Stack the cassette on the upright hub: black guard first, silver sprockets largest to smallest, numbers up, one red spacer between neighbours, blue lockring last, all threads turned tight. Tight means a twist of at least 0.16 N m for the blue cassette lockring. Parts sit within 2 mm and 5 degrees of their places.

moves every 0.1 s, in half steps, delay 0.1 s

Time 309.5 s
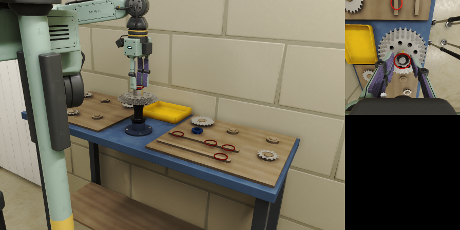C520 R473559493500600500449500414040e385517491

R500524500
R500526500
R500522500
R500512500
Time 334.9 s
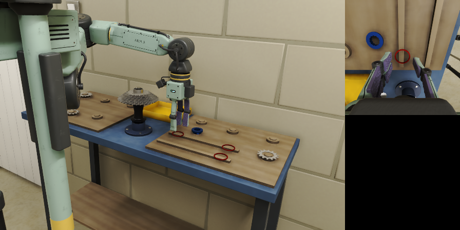C520 R508590478500600500449500414048e422518505

hold
hold
R500514502
R500526502
R500526500
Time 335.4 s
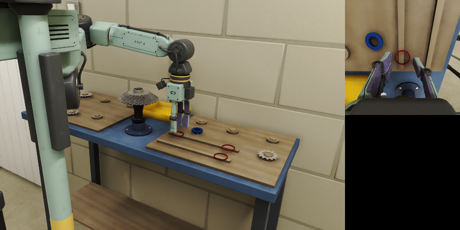C520 R508591478500600500449500414048e422520505

R500516500
hold
hold
R500500498500500500487
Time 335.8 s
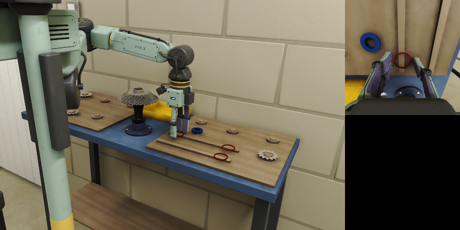C520 R508595478500600500449500414048e422522506

hold
R500500500
hold
hold
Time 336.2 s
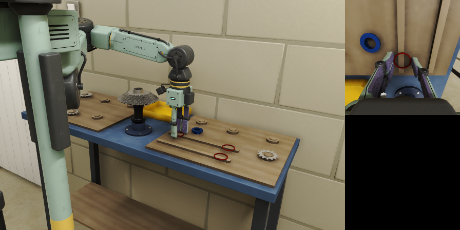C520 R508595478500600500449500414040e423522506

hold
R500498500
R500488500
R498472500e495480494
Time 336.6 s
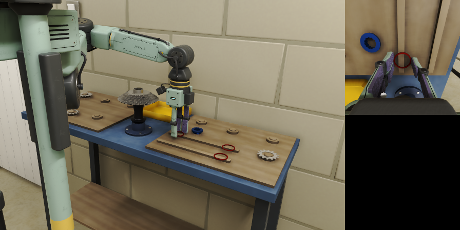C520 R508594478500600500449500414040e422522506

R492454503e485474491
R483438508e473472489
R469426513e460470484
R460416518e450474483
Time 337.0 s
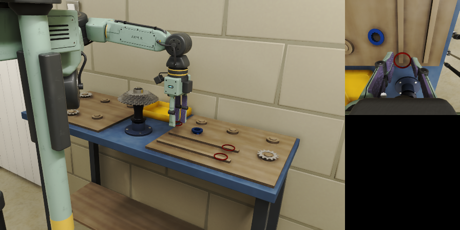C520 R505583479501600500449500414040e419517504

R454416519e451502491
R450418523e453508490
R444424525
R436430528e439484474
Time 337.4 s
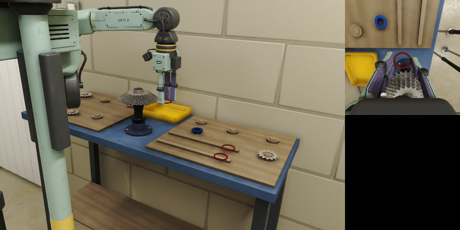C520 R495565484501600500449501414040e408515501

R425452531e426484465
R419474534e422498463
R427492531e431514471
R442502526e448518479
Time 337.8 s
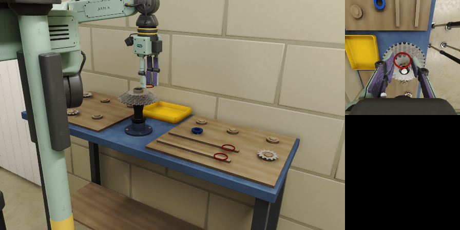C520 R479556490501600500449500414040e392513494

R467510515
R487512507
R496508502
hold
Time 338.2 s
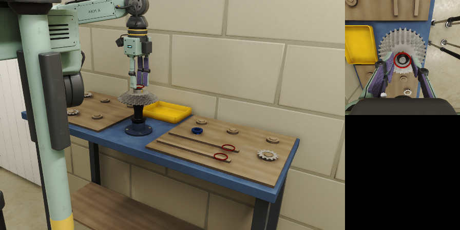C520 R473558493500600500449500414040e385517491

hold
hold
R500504500
R500510500
R500514500
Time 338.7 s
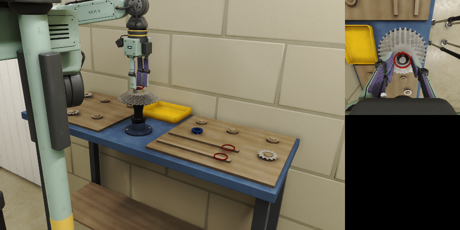C520 R473559493500600500449500414040e385517491

R500516500
R500516500
R500514500
R500508500
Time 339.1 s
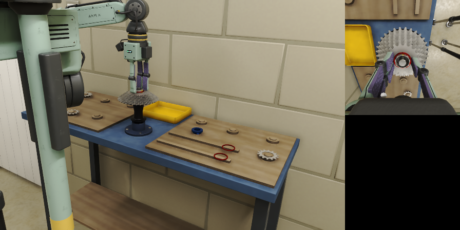C520 R473562493500600500449500414040e384519492

hold
hold
R500500500500500500510
R500500500500500500509
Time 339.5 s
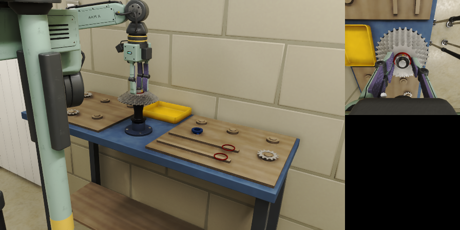C520 R473563493500600500449500414040e384519492

hold
hold
R496490504500500500526
R491474511
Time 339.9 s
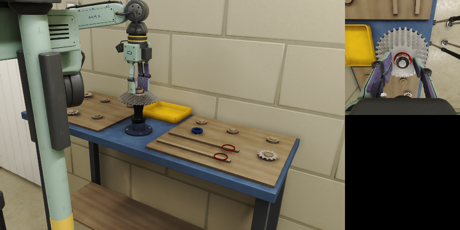C520 R473563493500600500449500414049e384519492

R477476530e485496487
R455496555500502500500e463494471
R441516576500504500500e452496462
R436524583500504500500e457512470
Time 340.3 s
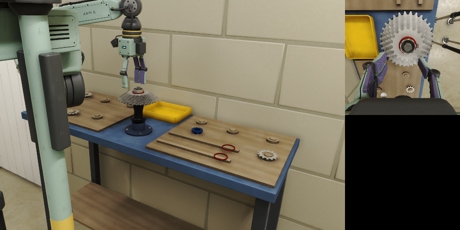C520 R466560501500600500448500415075e380518488

R434528585500504500500e462530480
R434530583502504502500e470514479
R432530585502506502500e473496474
R432528585e480504482
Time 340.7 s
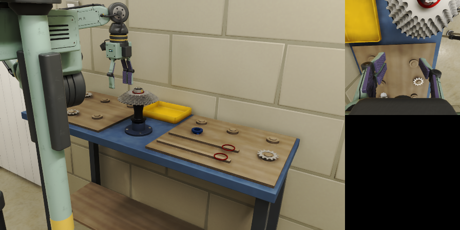C520 R451566519500600499445499416075e372522483

R434526587502504500500e485516491
R436528585502506500500e490526499
R434530585e496524504
R432530587502504502500e501520506
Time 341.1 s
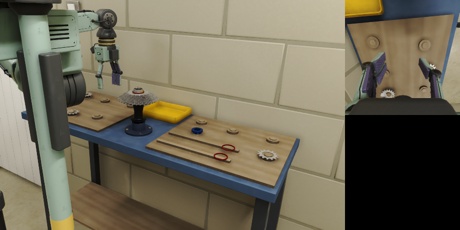C520 R437572537501600499442500419075e368525481

R434528587502506502500e505520510
R434528587502506502500e512522517
R436528585502504500500e516520521
R436530585502504500500e520516522
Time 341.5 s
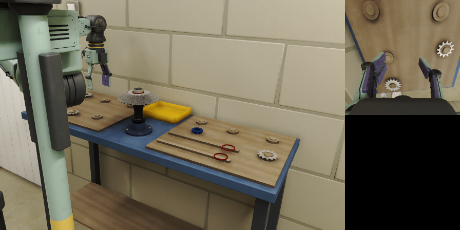C520 R422578556500600499439499421075e370529483

R434530587502506502500e526514524
R436528585502506502500e535516531
R440528582e541518534
R447528573502504502500e545514534
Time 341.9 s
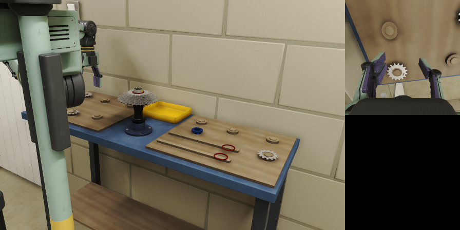C520 R408584573501600499436499423075e376533489

R457528558504504502500e539510530
R475528537
R488522519
R499510508
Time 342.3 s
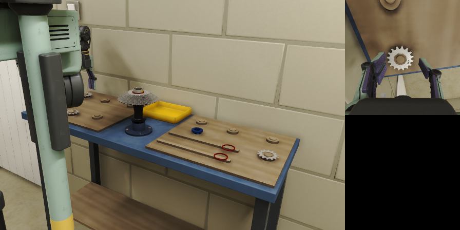C520 R400590584500600499435500424075e384536495

hold
hold
R502500500500500500500
R502502502
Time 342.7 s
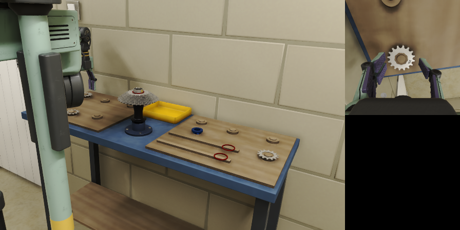C520 R400591584500600500435500424075e384537495

R503508506
R501512506500498500500
R500518504
R500518502
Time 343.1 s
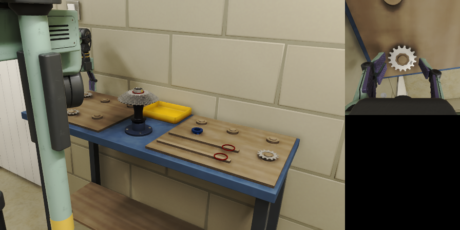C520 R400592585500600500435500424075e385537496

R500516500
R500510500
hold
hold
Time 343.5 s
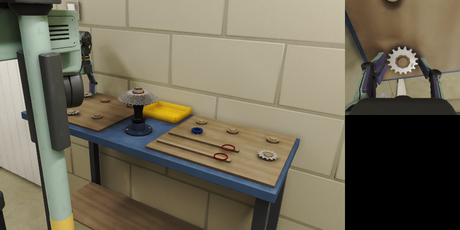C520 R400595585500600500435500424075e385539496

R500500500500500500485
hold
hold
hold
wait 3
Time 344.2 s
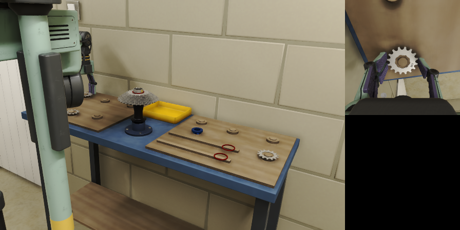C520 R400595585500600500435500424068e385539496

hold
hold
hold
R500498500500500500490
